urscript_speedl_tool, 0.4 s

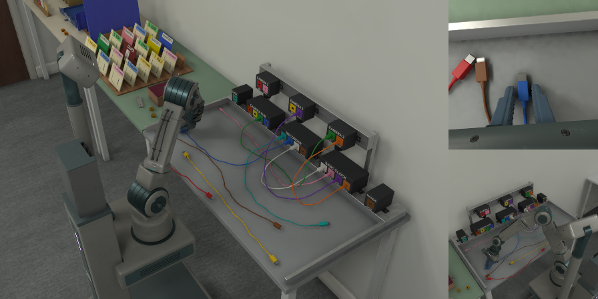R -207 1264 1770, -28 87 41, 83 0 56, 22. Base. Camera 1279, -1 62 79, 100 2 0

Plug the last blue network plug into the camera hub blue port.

speedl(in_tool([-0.002, -0.001, -0.001, -0.01, 0.01, 0.00]), a=5)
rq_move(254)
set_base([0.000, 0.000, 0.000])
